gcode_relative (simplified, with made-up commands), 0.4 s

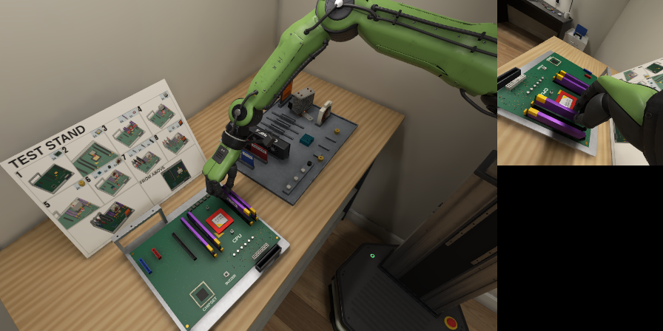R 455 -536 86, 2 10 -100, 100 2 2, 2, tips 14 38 124, 24 55 126, 7 56 125, -10 43 56. Base. Camera 685 -168 730, -41 -48 -78, -76 65 0

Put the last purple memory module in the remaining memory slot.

G91 G1 X-1.0 Y0.6 Z-3.9 A-0.6 B-0.6 C-1.2 S0.3
